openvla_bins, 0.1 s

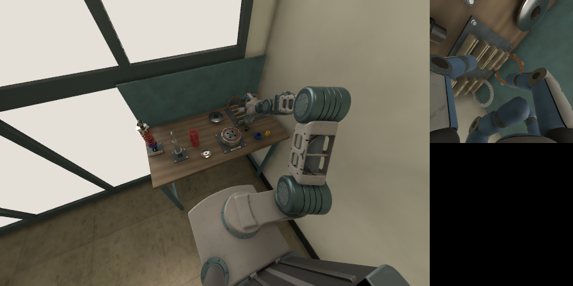R 193 -218 903, -26 -20 94, -16 -96 -25, 103, tips 0 -62 157, 22 0 158, 0 60 158, 24 0 98. Base. Camera 750, 0 -59 -81

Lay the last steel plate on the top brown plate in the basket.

137 119 141 141 138 92 163 128 128 128 128 128 128 128 128 128 128 128 128 128 128 128
